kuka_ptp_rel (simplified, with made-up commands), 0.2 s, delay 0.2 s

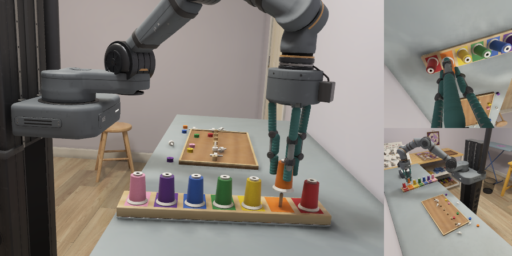R joints -7 41 43 73 -21 75 5, 587 -232 105, 0 -1 -100, -86 -51 0, 30. Torso joints 710. Base. Camera 431 -923 335, -5 97 -22, 100 6 5

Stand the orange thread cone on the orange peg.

PTP_REL {A1 -0.69, A2 0.78, A3 1.69, A4 0.77, A5 1.00, A6 -3.02, A7 0.93}
GRIP(25.1)
